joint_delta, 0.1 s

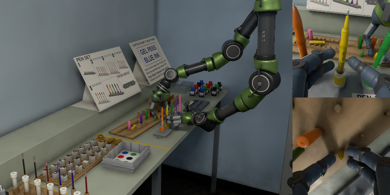R joints -19 25 47 27 -37 138, 608 -3 880, 0 0 -100, -70 -71 0, 17, tips 0 -17 146, 12 17 146, -12 16 147. L joints -11 -12 65 -49 40 134, 507 108 925, 99 0 -17, 0 -100 0, 20, tips 0 19 146, 12 -18 147, -12 -18 147. Torso joints 831. Base. Camera -114 1621 1545, 42 -85 -30, -90 -44 0

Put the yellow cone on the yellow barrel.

R500500500500500500495t500505500i500495500m500495500 L500500500500500500494t500494500i500505500m500506500 B500500500
